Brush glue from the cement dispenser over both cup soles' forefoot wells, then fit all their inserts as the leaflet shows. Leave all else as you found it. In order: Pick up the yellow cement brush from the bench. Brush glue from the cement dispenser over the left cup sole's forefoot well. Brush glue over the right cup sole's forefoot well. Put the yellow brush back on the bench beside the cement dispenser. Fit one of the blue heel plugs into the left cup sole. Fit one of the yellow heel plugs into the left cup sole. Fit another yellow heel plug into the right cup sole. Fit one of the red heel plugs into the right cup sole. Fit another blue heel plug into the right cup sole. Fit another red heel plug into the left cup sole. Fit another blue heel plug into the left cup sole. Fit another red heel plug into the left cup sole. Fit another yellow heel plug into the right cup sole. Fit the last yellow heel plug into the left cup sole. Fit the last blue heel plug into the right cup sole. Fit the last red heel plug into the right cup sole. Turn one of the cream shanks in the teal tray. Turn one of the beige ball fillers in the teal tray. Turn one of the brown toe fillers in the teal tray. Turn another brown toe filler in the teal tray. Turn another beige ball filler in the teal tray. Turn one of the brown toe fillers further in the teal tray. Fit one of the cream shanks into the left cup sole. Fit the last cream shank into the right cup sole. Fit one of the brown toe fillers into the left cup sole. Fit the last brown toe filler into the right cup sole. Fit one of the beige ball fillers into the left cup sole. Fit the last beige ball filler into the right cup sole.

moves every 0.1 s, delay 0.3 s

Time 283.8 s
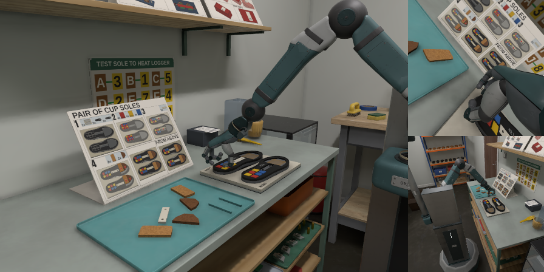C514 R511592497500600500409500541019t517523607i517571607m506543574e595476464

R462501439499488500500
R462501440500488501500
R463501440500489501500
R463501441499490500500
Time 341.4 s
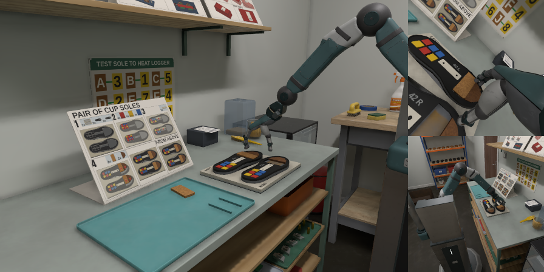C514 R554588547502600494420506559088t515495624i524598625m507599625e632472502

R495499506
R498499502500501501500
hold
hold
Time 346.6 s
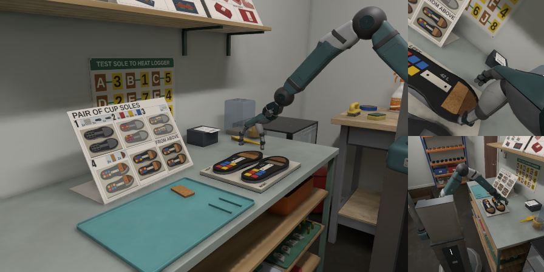C514 R549587552493599492426500567086t516496624i524597625m507598625e630474504

R506500506501501500500t500497500i500503500m500502500
R512501514501502499500
R522502526502503499500
R531504536502505498500
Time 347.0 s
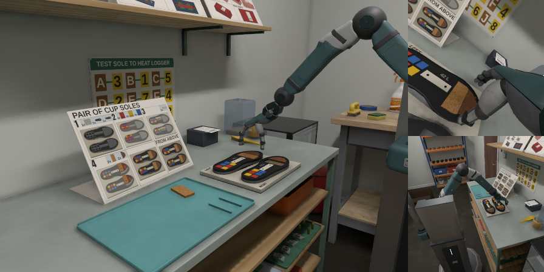C514 R550587552493599492426500567086t516496624i524597625m507598625e630474504

R538505542502506497500
R540505545503506497500
R539504545503506497500
R536504542502506497500
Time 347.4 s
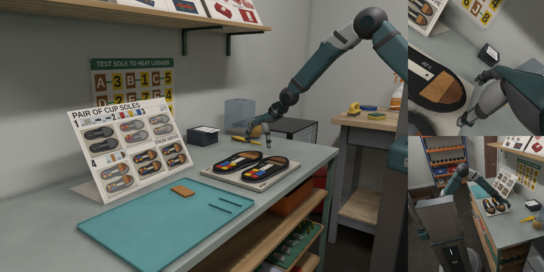C514 R560588564494600495430500572091t515493624i524600625m507599625e633474508

R528503532502504498500
R520502521502502498500
R511501511501501499500
hold
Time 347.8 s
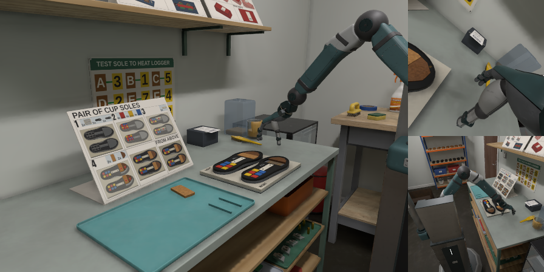C514 R575590582498600498437500577091t515493624i524600625m507599625e638475515

hold
hold
hold
B504500500
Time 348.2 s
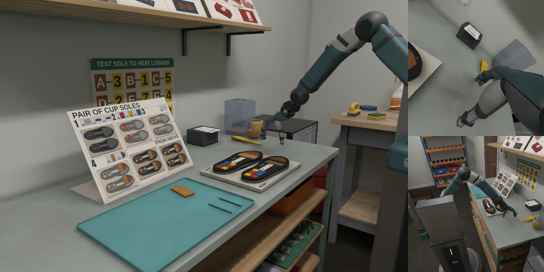C514 R578590585499600500438500578091t515493624i524600625m507599625e639476517

B511500500
B519500500
B527500501
B534500502
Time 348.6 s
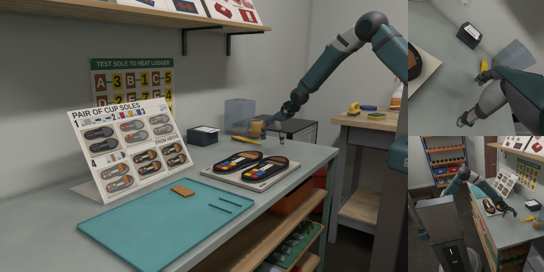C514 R578590585499600500438500578091t515493624i524600625m507599625e639476517

B541500502
B548500502
B554500502
B559500503
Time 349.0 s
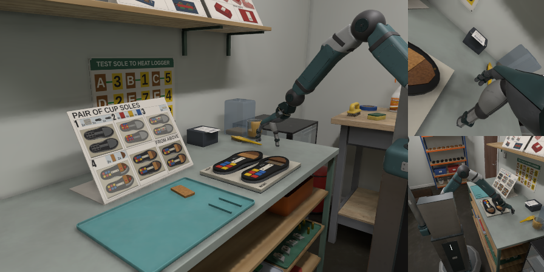C514 R570590576499600500437500578091t515493624i524600625m507599625e632476509

B564500503
B568500503
B571500503
B573500503
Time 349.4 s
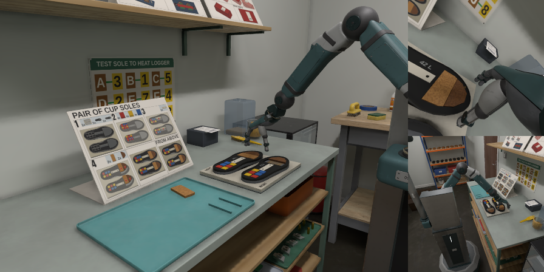C514 R551590555499600500437500578091t515493624i524600625m507599625e613476487

B574500503
B574501504
B573501504
B572500502
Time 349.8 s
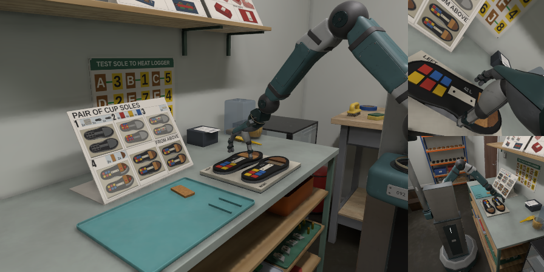C514 R534590534499600500436500577091t515493624i524600625m507599625e598476469

B570500500
B567500502
B562500503
B558500502
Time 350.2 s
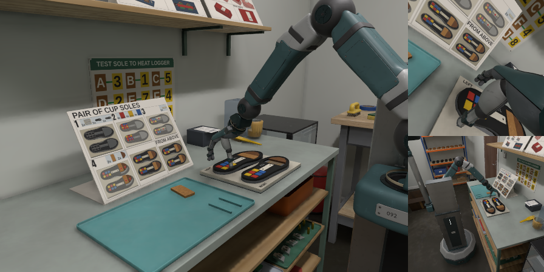C514 R513590509499600500436500577091t515493624i524600625m507599625e578476445

B552500502
B546500502
B539500502
B532500501
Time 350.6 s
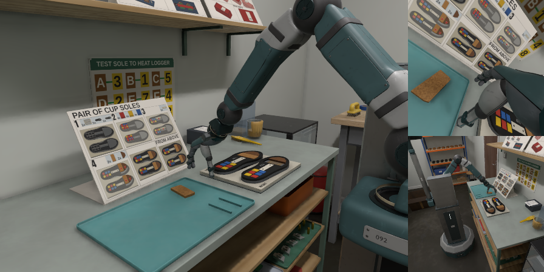C514 R496590489499600500435500576091t515493624i524600625m507599625e561476425

B525500501
B517500501
B508500501
hold
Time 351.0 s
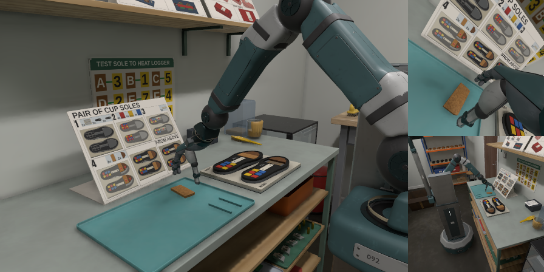C514 R486590476499600500435500576091t515493624i524600625m507599625e550476411

hold
hold
hold
hold
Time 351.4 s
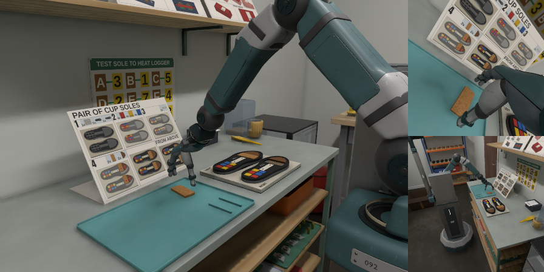C514 R484590473499600500435500576091t515493624i524600625m507599625e547476407

hold
hold
hold
hold
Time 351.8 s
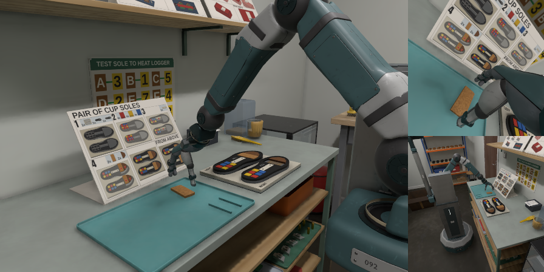C514 R484590473499600500435500576091t515493624i524600625m507599625e547476407

hold
hold
R499506500
R498513501
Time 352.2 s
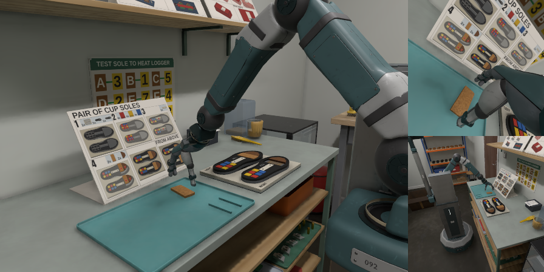C514 R484590473499600500435500576091t515493624i524600625m507599625e547476407

R498519501
R498521501
R499518500
R499514500t500507500i500493500m500494500
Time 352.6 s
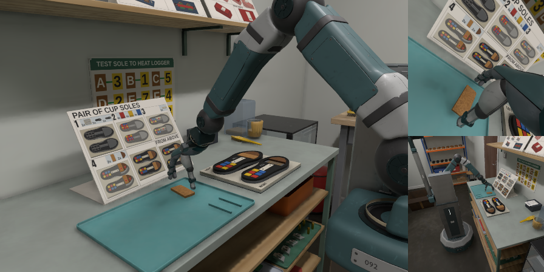C514 R483594474499600500435500576091t515493624i524600625m507599625e546477409

R500507500t500513500i500487500m500488500
Rt500503500i500499500m500499500
Rt500507500i500498500m499495500
Rt500508501i499497501
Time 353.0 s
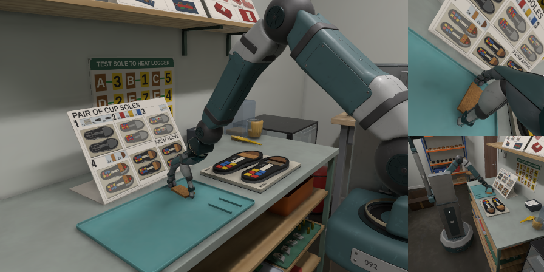C514 R482601474499600500435499576084t516497624i524596625m507597625e543481412

Rt500510500i499494500m499495500
Rm500494500
R500502500i500495500
Rt500508501
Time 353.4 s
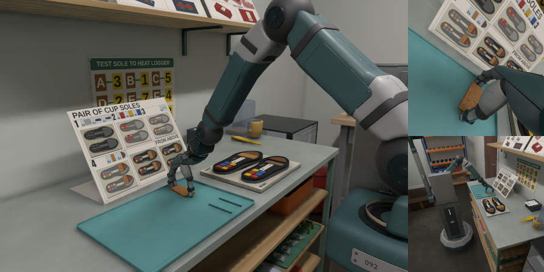C514 R483601474499600500435499576076t515502624i524593626m506594625e543481412

R500497499
R500491498
R500482496500499500500
R499477490
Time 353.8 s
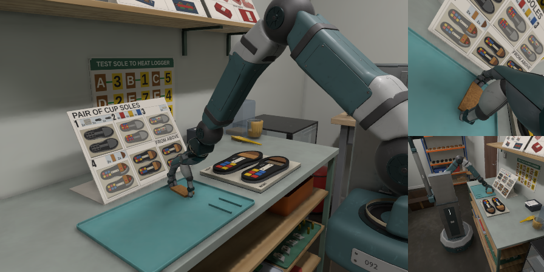C514 R483600474499600500435500576075t515502624i524592625m506592625e543481412

R496482473499498501500
R494491455498496501500
R493496444498495502500
R492497440498494502500
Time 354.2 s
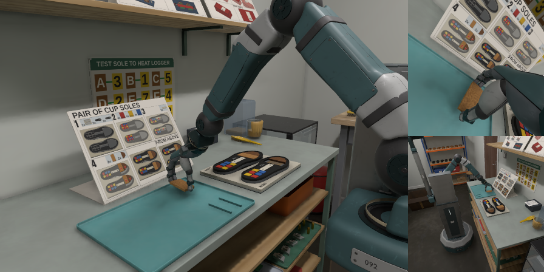C514 R482593471499600500434499575075t515502625i524592625m506592625e545478408

R491498438497494502500
R491498438497493502500
R491498439497493502500
R491498443497493502500
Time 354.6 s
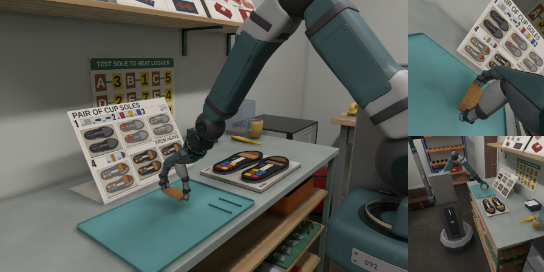C514 R480592448496600497428499569075t515502625i524592625m506592625e546471398

R493499456498494501500
R495499471498496501500
R496500485499498500500
R497500493
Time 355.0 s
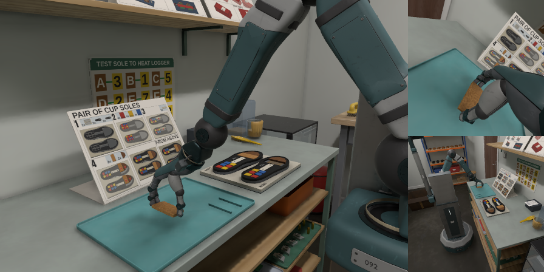C514 R477591424494600493421499562075t515502625i524592625m506592625e547466388

hold
hold
hold
hold
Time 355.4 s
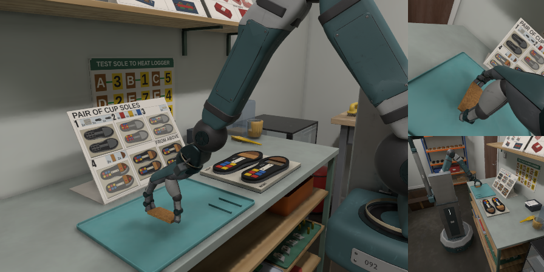C514 R476591419494599492420500560075t515502625i524592625m506592625e547466385

R500500500500500500500
hold
hold
hold
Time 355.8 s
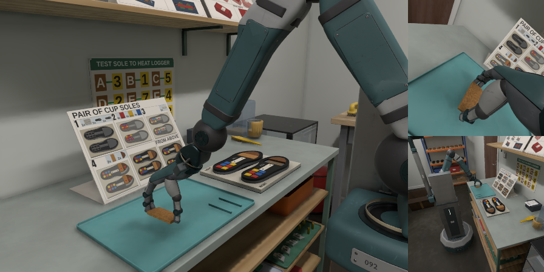C514 R476591419494599492420500560075t515502625i524592625m506592625e547466385

hold
hold
R500499499
hold
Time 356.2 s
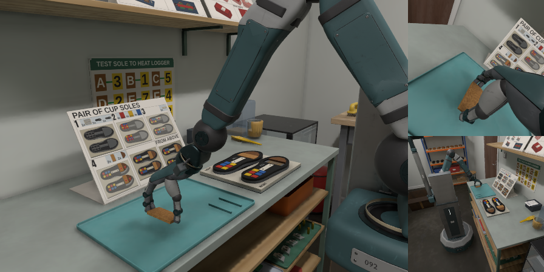C514 R476591419494599492420500560075t515502625i524592625m506592625e547466385

hold
hold
B498500500
B493500500
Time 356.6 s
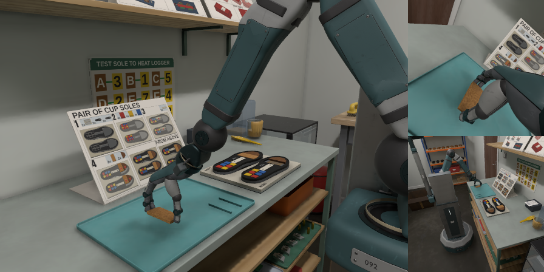C514 R476590418494599492420500560075t515502625i524592625m506592625e547465385

R500500501 B485500500
B477500499
B469500498
B461500498
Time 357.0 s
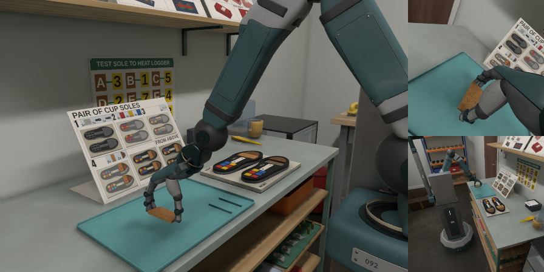C514 R477591420494599492420500560075t515502625i524592625m506592625e548465386

B454500498
B448500498
B442500498
B437500497
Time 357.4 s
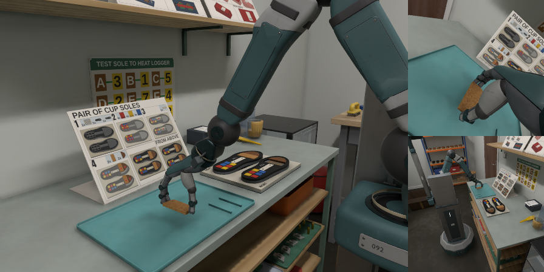C514 R486591431494599492420500560075t515502625i524592625m506592625e556466396

B433500497
B430500497
B428500497
B426500496
